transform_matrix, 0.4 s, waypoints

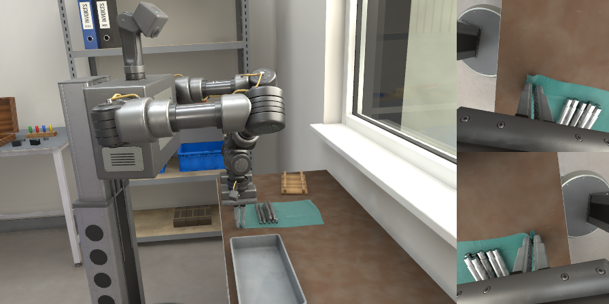R 361 -69 13, 1 0 -100, -99 -13 -1, 6. L 343 68 13, 0 1 -100, 99 13 0, 6. Base. Camera 447 -1153 581, -10 95 -29, 99 9 -5
right matrix: 0.135 -0.991 0.005 0.361 -0.991 -0.135 0.004 -0.069 -0.003 -0.006 -1.000 0.013; gripper: 0.006
left matrix: -0.129 0.992 -0.002 0.343 0.992 0.129 0.006 0.068 0.006 -0.001 -1.000 0.013; gripper: 0.006
base: 0.000 0.000 0.000

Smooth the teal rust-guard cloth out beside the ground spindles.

right matrix: 0.135 -0.991 0.005 0.369 -0.991 -0.135 0.004 -0.069 -0.003 -0.006 -1.000 0.010; gripper: 0.001
left matrix: -0.129 0.992 -0.002 0.351 0.992 0.129 0.006 0.070 0.006 -0.001 -1.000 0.010; gripper: 0.001
